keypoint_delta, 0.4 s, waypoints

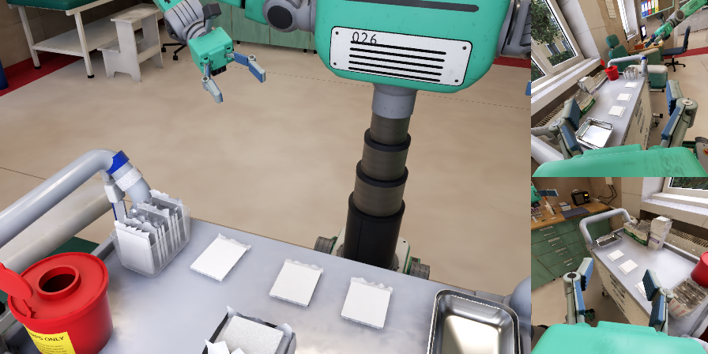R -47 321 781, 51 32 -80, -86 26 -45, 76. L 423 285 625, -100 7 -7, -6 7 100, 116. Base. Camera 1443, 0 55 83, 100 0 0

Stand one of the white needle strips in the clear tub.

R645552412420557449395541526 L502500500500501499499501499 B500500500
